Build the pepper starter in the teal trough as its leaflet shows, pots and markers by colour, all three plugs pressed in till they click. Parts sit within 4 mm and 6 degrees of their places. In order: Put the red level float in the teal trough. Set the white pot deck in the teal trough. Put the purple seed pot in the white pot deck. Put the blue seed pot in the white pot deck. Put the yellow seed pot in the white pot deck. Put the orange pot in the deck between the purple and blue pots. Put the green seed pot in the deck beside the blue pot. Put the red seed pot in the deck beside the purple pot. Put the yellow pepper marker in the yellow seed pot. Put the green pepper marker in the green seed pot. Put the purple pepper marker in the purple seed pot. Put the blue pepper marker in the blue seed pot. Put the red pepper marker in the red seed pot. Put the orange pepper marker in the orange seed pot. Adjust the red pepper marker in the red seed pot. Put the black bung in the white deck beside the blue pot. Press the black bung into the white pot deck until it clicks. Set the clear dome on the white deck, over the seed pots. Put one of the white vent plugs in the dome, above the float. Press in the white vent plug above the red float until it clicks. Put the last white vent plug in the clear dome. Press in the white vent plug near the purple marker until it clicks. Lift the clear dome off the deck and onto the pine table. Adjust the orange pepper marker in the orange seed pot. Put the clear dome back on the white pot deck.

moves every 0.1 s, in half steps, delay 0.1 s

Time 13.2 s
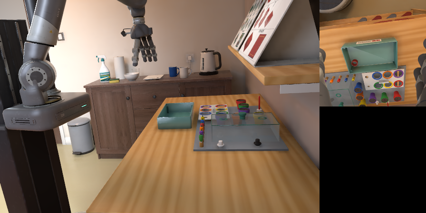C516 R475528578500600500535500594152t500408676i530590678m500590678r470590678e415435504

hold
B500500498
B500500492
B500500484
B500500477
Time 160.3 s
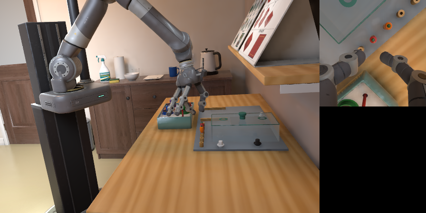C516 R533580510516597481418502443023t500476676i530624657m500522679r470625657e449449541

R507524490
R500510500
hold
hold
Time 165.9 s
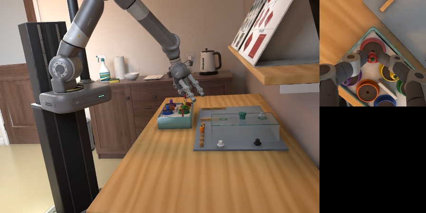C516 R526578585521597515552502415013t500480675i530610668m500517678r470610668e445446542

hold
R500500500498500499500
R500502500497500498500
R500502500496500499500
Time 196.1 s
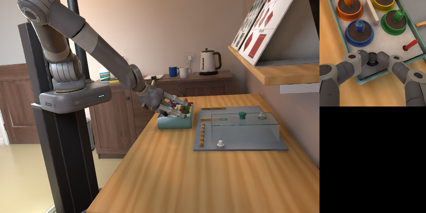C516 R497587541544571554582492444011t500481676i530616664m500516678r470619662e407468466

R501506498
R501510498500500503500
hold
R500504500
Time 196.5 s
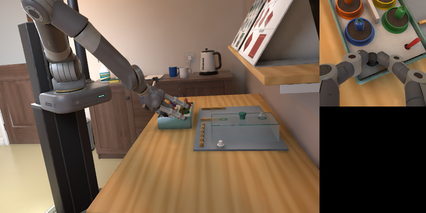C516 R497588541542572555583495444011t500481676i530616664m500516678r470619662e409467467

hold
Rt500502499m500497499
Rt500501500m500499500
Rt500499500m500501500
Rt500498500m500502500
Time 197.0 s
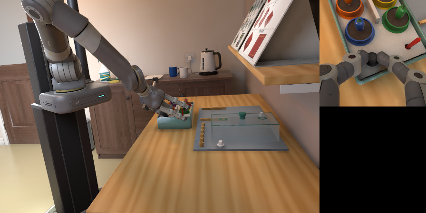C516 R497589541542572555583495444011t500481676i530616664m500516678r470619662e410467467

Rt500496500m500504500
Rt500495500m500505500
R500500500t500495500
hold
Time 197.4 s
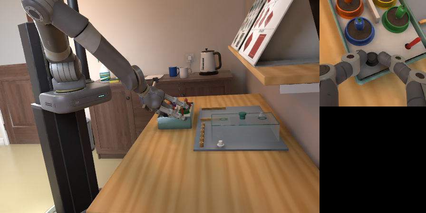C516 R497589541542572555582495444018t500478676i530616664m500519678r470619662e410467467

Rt500499500i500503497r500502498
R500498500495504504500i500506495r500503497
R499498502491506506500t500501500i500507494r500504496
R501498506488508509500i500506495
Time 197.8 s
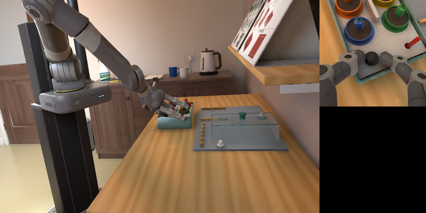C516 R497589541542574553582495443023t500475676i530618662m500522679r470619662e411466469

R500498503486512512500i500504497
R500496503481514515500r500503497
R501494506479514517500i500501499
R504494505481514515500r500503497
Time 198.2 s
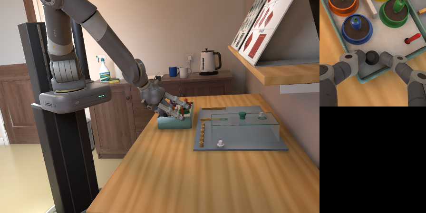C516 R497588541539582541577495437022t500476676i530625657m500522679r470619662e417453484

R500496503483512515500r500503497
R500496503485510513500e522462600
R503496502486510512500r500505496
R502496501489508511500
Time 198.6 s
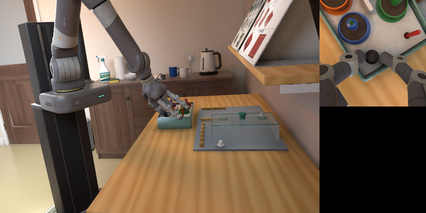C516 R497588542533591527571495430022t500476676i530624657m500522679r470616665e424442508

R502496501489508511500
R500496503489510511500r500505496
R502496504487510513500r500504496e511492564
R502498501487510513500
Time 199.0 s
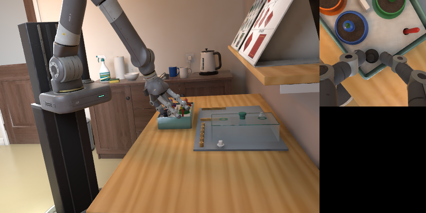C516 R498587542526595517566495425022t500476676i530624657m500522679r470621660e427438525

R502498501487510513500r500504496
R500496503486510515500
R500498503488510516500
R502500501490508513500
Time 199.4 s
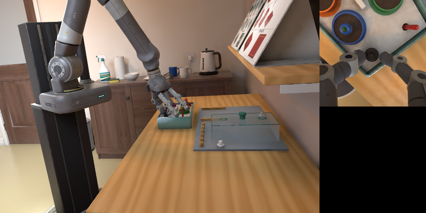C516 R498586542516599505560495420022t500476676i530624657m500522679r470621660e430438538

R502500501493506510500
hold
hold
hold
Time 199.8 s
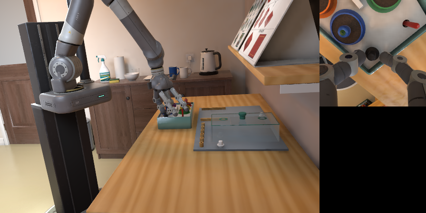C516 R498586542510599501557495418022t500476676i530624657m500522679r470621660e432438540

hold
Rr500505496
hold
R498500499r500503497
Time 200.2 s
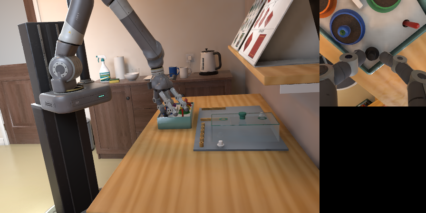C516 R498586542510599501557495418022t500476676i530624657m500522679r470623658e432438540

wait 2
R500500500
R499502502t500504500m500495500
Rt500505500m500494500
R500500500t500505500m500494500
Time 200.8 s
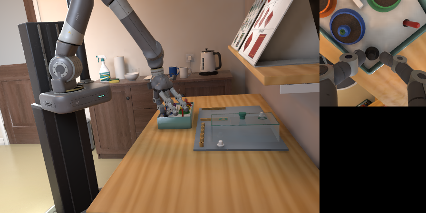C516 R498587542510599501557495418019t500478676i530624657m500520679r470625657e432438540

Rt500505500m500495500
Rt500503499m500495498r500499501
Rt500512495i500495504m500480491r500495504
Rt500521490i500493506m500467482r500493506
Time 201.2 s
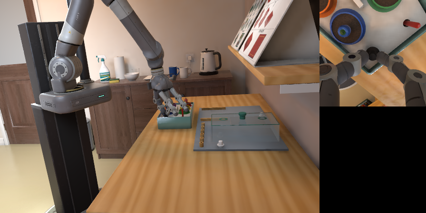C516 R498586542510599501557495418011t500481676i530624657m500516679r470625657e432438540

Rt500522490i500492506m500467482r500493506
Ri500492506r500492506
Ri500492506r500492506
Rt500520491i500492505m500468483r500492506
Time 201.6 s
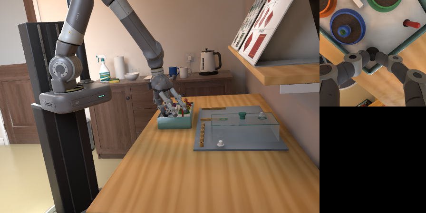C516 R498587542510599501557495418007t500483675i530616663m500514678r470617663e432438540

Ri500492505r500492505
R500500497503500502500i500492505m500469484r500492505
R502502494508500506500i500492505r500492505
R504506495i500492504r500492505
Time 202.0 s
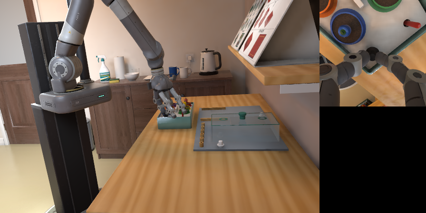C516 R498586542509600502557496418007t500483675i530607670m500514678r470607670e432438540

R500510500t500519491i500492504r500493504
R499512502i500493504r500496502
R499518502
R499524502t500520491m500468483r500498500
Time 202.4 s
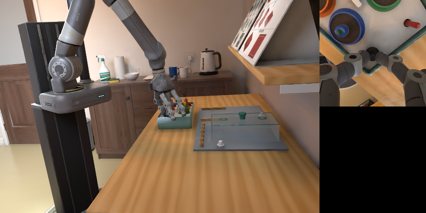C516 R498588542508600504557499418007t500484675i530597675m500514678r470599675e434439538

R498528503t500521490m500465481
R496532502t500522490m500462479r500497501
R494534501t500523489m500457475
R497536500t500526487m500453471r500498501
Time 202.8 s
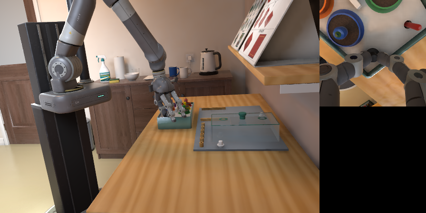C516 R498589542508600504557499418007t500486673i530595677m500516678r470597675e436440538

R497540500t500527486m500451469
Rt500528486m500450468
R497538500t500529485m500450467
R497528500m500448465
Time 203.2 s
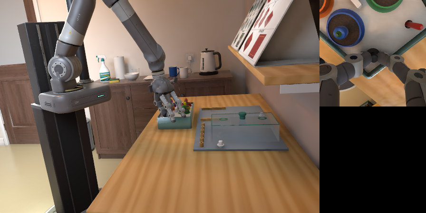C516 R498589542509599504557497418007t500486673i530595677m500516678r470595676e436440538

R497518500
R497506500
R497498500
R498498499
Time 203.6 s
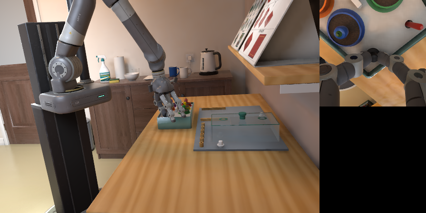C516 R498589542508600504558498418007t500486673i530595677m500516678r470595676e435440538

R498498499t500528485m500450467
Rm500451468
Rt500527486m500453469
Rt500520491m500463480
Rt500507497m500486495
Rt500499500m500501500
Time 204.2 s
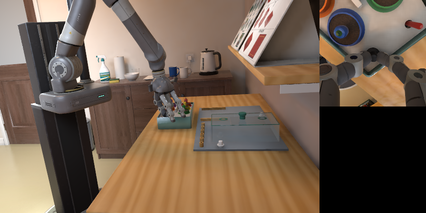C516 R498589542508600504557499418007t500485673i530595677m500516678r470595676e435440538

Rt500498500m500502500
Rt500497500m500503500
Rt500496500m500503500
Rm500503500
Ri500507497m500504499r500507497
Rt500497501i500517491m500502499r500516491
Rt500497502i500521487r500517490
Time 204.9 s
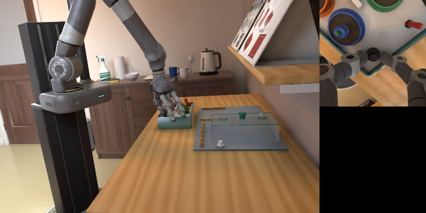C516 R498589542507600504557499418019t500480674i530599675m500522678r470598675e435440538

Rt500496502i500518487r500516490
R500494500i500514489r500514490
R500490500r500511492
R500492500i500506495r500508494
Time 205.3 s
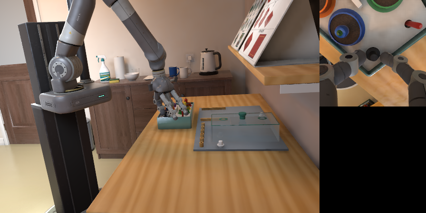C516 R498588542507600504557499418023t500476676i530622660m500522678r470620661e434439538

hold
Rt500499500
Rr500501499
Rr500502498
R500502500495500496500
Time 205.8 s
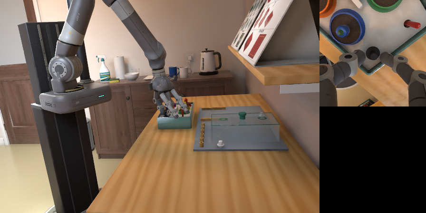C516 R498587542507600504557499418023t500476676i530624657m500522678r470623659e434439538

R500504500492500494500t500504500m500496500
R499504502t500505500
Rt500505500m500496500
Rt500505500m500495500
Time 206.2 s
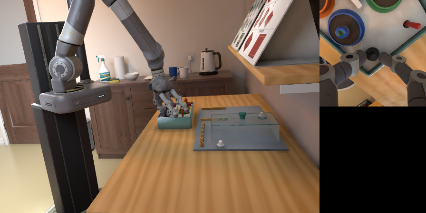C516 R498588542510599501557495418017t500479676i530624657m500519678r470622659e433439540

Rt500505500
Rm500495500
Rt500505498i500499501m500491497r500502498
Rt500516492i500494505m500474487r500499501
Rt500525487i500493506m500461477r500494505
Rt500522488i500492506m500465480r500492507
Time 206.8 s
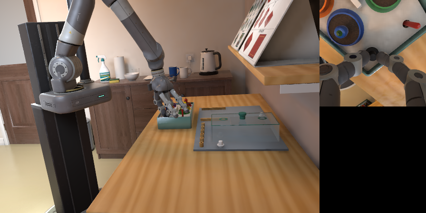C516 R498588542510599501557495418009t500484675i530623658m500515678r470622660e433439540

Rt500523489i500492506m500465481r500491507
Ri500492506m500464480r500492506
Rt500524488i500492505m500463479r500495504
R497498500498500499500i500492505r500497502
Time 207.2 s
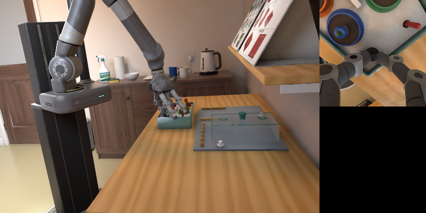C516 R498588542510599501557495418007t500485675i530613666m500515677r470611668e433439540

R496500502490500493500t500523488i500492505
R495504504485500486500i500492505
R496506505489500489500t500523489i500492505r500499501
R498510503
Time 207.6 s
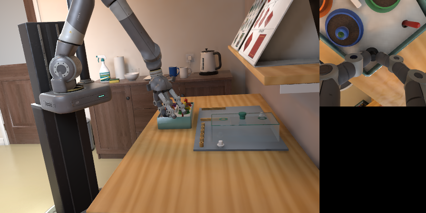C516 R498588542516599495557487419007t500485674i530604672m500515677r470608670e432438545

R499516502500500500500t500524488i500496502m500461477
R499522502
R497528500
R498532499t500525488i500499500m500458476r500502499
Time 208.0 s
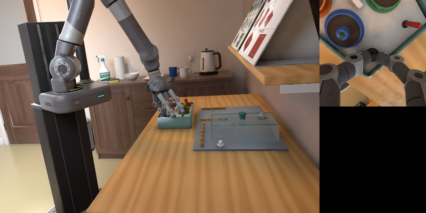C516 R498589542518598493556484419007t500486674i530597676m500516677r470606672e432438547

R501536498t500527486i500498500m500454472
R500538497t500529484m500449467
R501538496t500530484m500448466
R501536496t500529484i500499500m500447465
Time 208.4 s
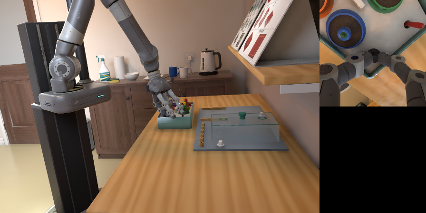C516 R498590543518598493556484419006t500488672i530595676m500518677r470607671e433439547

R501526496
R501516496
R501504496
R500496497
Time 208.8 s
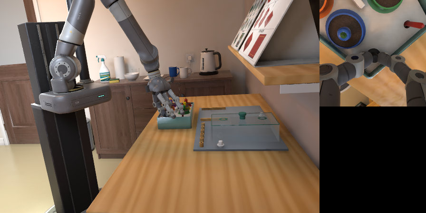C516 R498589543518598493556484419006t500488672i530594676m500517677r470608671e432439547

R501496498
hold
hold
Rm500449466
hold
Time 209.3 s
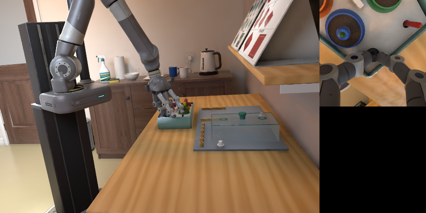C516 R498589542517598493557484419006t500487673i530594676m500516677r470608671e431438547

Rm500450467
Rt500516493m500472487
Rt500499500m500499500
Rt500499500m500501500
Rt500498500m500502500
Rt500497499m500503499
Rt500497500i500502499r500501499
Rt500497500i500504498r500502499
Rt500496501i500513494m500501500r500508495
R498496499t500495502i500519489m500501501r500511492
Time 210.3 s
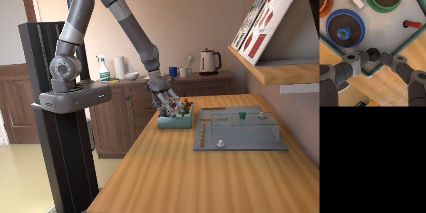C516 R498589542517598493557484419016t500481674i530596675m500521677r470609670e431438547

R500490500i500516490
R500490500t500496501i500514491r500509493
Ri500509494r500505495
Ri500507495r500505496
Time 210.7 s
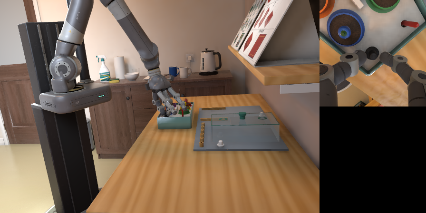C516 R498587542518598493557484419022t500477675i530617663m500522678r470619662e430438546

Ri500506495r500505496
Rr500505496
R500494500r500504496
R500482500
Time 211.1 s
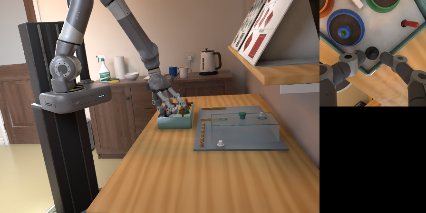C516 R498587542517598493557484419023t500476675i530624658m500522678r470623658e430438546

R509474494499494502500t500491501m500509500r500502498
R526472482499482504500t500490501m500510500r500504496
R546478470498470506500
R560486461496458509500t500495500
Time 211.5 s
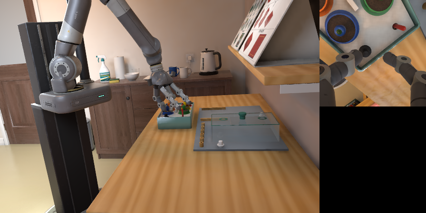C516 R503581538516599494567485427039t500468676i530624657m500530678r470622660e429437543

R566490460494450511500r500503497
R565492461493448510500
R561492463491448508500
R557492465490446507500
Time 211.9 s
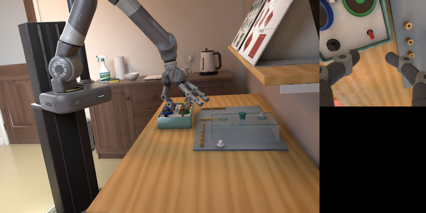C516 R516579531511599494588488455043t500466676i530624657m500532678r470621660e436441537

R554492466488446506500r500503497
R553492467488448506500
R552492469489448504500
R552494469488448503500r500503497
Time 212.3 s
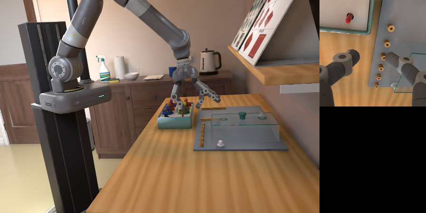C516 R528577523509599490599491495043t500466676i530624657m500532678r470620661e444446533

R549494469487448500500
R549492469486448499500r500503497
R549492469487446497500r500503497
R549494469487446497500r500503497
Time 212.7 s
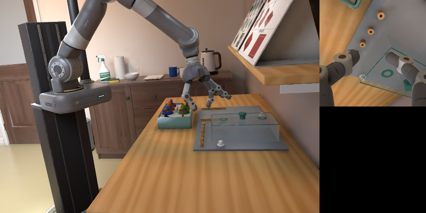C516 R539576516513598484593494537043t500466676i530624657m500532678r470618662e449450529

R550494468488448496500r500507494
R553492467488448493500
R552492465489448491500
R554492463489448491500r500503497
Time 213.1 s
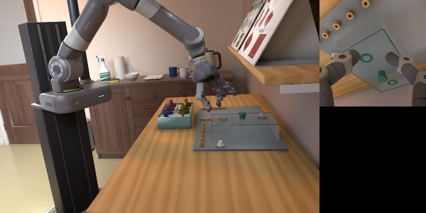C516 R551574509523596483570496571043t500466676i530624657m500532678r470623659e452454524

R556492463489448491500
R560492461490448490500
R562494459493450490500
R560500458496456489500
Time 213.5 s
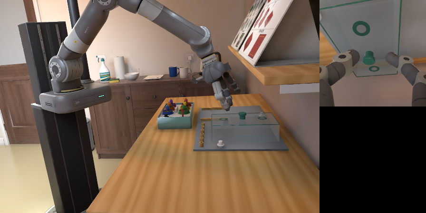C516 R564573501535593487536500593043t500466676i530624657m500532678r470624657e454459515

R548506466497468490500
R531514479498480493500
R516514492
R505508496501498498500
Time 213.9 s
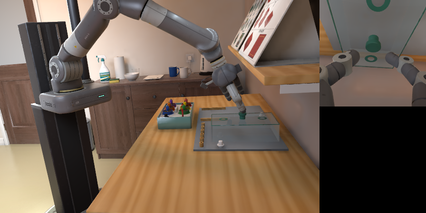C516 R574575494542591493515500599043t500466676i530624657m500532678r470625657e456467504

hold
hold
hold
R500506503
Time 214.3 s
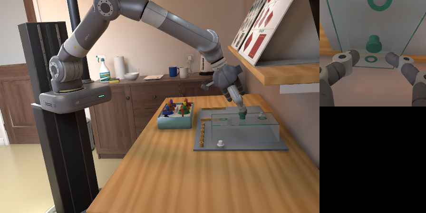C516 R574575494542591494515500599043t500466676i530624657m500532678r470625657e457468503

R499514502
R500520500
R500524500t500501500m500499500
R500522500t500505499i500498501m500493498r500498502
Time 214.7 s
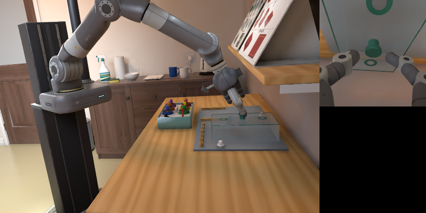C516 R574579494542591494515500599043t500466676i530624657m500532678r470625657e458470503

R499518502t500501500i500501500m500499500r500501500
Rt500506499i500498502m500492498r500498502
R500502500t500500501i500502499m500502501r500500499
Rt500499500
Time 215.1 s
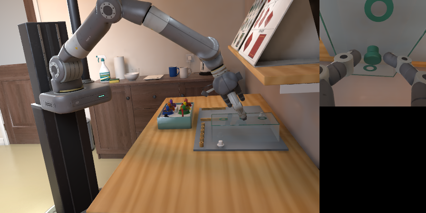C516 R574582495542591494515500599034t500469676i530624658m500527677r470623658e459471503

Rt500504500m500497501
Rt500505500
hold
Rt500505500m500495500
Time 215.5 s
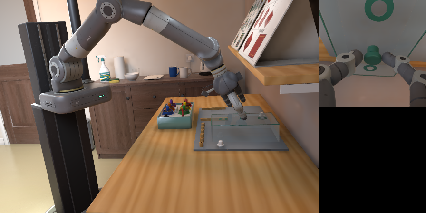C516 R574582495542591494515500599030t500472676i530625657m500525678r470619662e459471503

Rt500501500m500499500
Rt500507498i500498502m500488496r500504497
Rt500513495i500494505m500478491r500500499
Rt500518493i500492507m500471487r500496503
Rt500518493i500492507r500492506
